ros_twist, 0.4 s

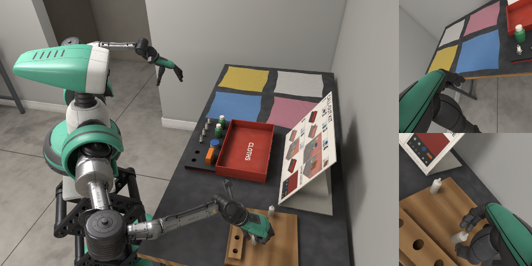R 486 -498 48, 0 0 -100, 96 -28 -1, 30, tips 15 24 124, 24 69 125, 6 70 125, -10 40 66, -21 39 59. L 420 357 190, 0 0 -100, -100 1 0, 96, tips 15 12 123, 21 -106 124, 4 -106 125, -13 -107 122, -28 -104 102. Base. Camera 174 -1024 975, 21 75 -63, 95 -31 -5

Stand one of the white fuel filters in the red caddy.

right_twist: {linear: {x: 0.000, y: 0.000, z: -0.006}, angular: {x: 0.00, y: 0.00, z: 0.00}}
right_gripper: {position: 0.030}
right_thumb: {thumb_x: 0.000, thumb_y: 0.000, thumb_z: 0.000}
right_index: {index_x: 0.000, index_y: 0.000, index_z: 0.000}
right_middle: {middle_x: 0.000, middle_y: 0.000, middle_z: 0.000}
right_ring: {ring_x: 0.000, ring_y: 0.000, ring_z: 0.000}
right_little: {little_x: 0.000, little_y: 0.000, little_z: 0.000}
left_twist: {linear: {x: 0.000, y: 0.000, z: 0.000}, angular: {x: 0.00, y: 0.00, z: 0.00}}
left_gripper: {position: 0.096}
left_thumb: {thumb_x: 0.000, thumb_y: 0.000, thumb_z: 0.000}
left_index: {index_x: 0.000, index_y: 0.000, index_z: 0.000}
left_middle: {middle_x: 0.000, middle_y: 0.000, middle_z: 0.000}
left_ring: {ring_x: 0.000, ring_y: 0.000, ring_z: 0.000}
left_little: {little_x: 0.000, little_y: 0.000, little_z: 0.000}
cmd_vel: {linear: {x: 0.000, y: 0.000}, angular: {z: 0.000}}
